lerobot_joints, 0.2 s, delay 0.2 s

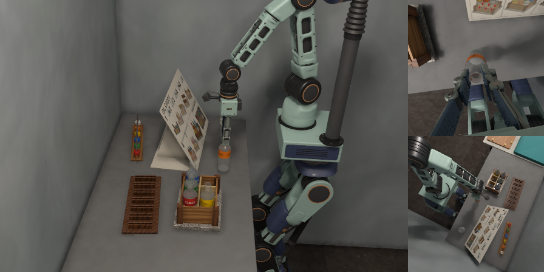R joints -28 5 -10 140 2 35 9, 311 91 164, 0 1 -100, 13 -99 -1, 23. Torso joints 379. Base. Camera 347 1666 1110, 3 -86 -51, -100 -5 4
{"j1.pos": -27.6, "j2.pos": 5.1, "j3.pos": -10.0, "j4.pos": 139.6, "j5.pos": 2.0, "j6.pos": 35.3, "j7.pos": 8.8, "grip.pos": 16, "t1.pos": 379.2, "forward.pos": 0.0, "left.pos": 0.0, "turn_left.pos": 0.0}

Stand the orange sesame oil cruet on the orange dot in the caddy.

{"j1.pos": -32.4, "j2.pos": 6.6, "j3.pos": -5.4, "j4.pos": 125.9, "j5.pos": 0.9, "j6.pos": 47.6, "j7.pos": 12.8, "grip.pos": 0, "t1.pos": 379.2, "forward.pos": 0.2, "left.pos": 0.0, "turn_left.pos": 0.0}
